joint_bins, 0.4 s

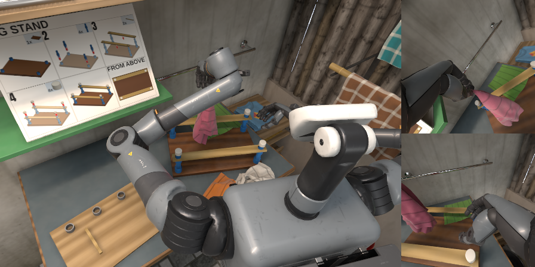R joints 49 101 -70 135 33 -20 117, 538 -183 1025, 14 66 -74, 98 -21 0, 46, tips 17 16 123, 26 78 125, 6 78 124, -15 78 121. L joints 71 41 -45 113 40 -102 63, 604 46 1174, 18 8 -98, -98 4 -18, 0, tips 15 -41 124, 24 -52 125, 6 -46 124, -13 -47 121. Torso joints 655. Base. Camera -156 283 1730, 67 -20 -71, -23 -97 7

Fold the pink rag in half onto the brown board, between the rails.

128 128 128 128 128 128 128 122 128 128 128 128 128 128 128 128 128 128 128 128 126 130 133 129 135 139 113 1 128 128 128 128 128 128 128 128 128 128 128 128 128 128 128 128
